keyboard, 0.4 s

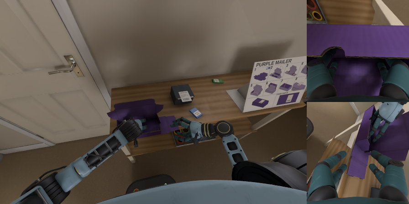R 120 579 256, -82 52 24, -34 -77 54, 54, tips 19 -34 131, 19 37 131, -19 37 131, -19 -36 131. L -104 600 294, -9 85 51, -98 2 -19, 104, tips 17 62 130, 19 -58 131, -19 -59 132, -19 59 131. Base. Head -11 53. Camera 1425, 0 80 61, 100 0 0

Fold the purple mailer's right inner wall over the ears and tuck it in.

R> d13 f15 s21 i27 q1 l9 x25 thumb 0 7 0 index 0 -8 0 middle 0 -7 0 ring 0 7 0 L> d1 w1 z7 index 0 -2 0
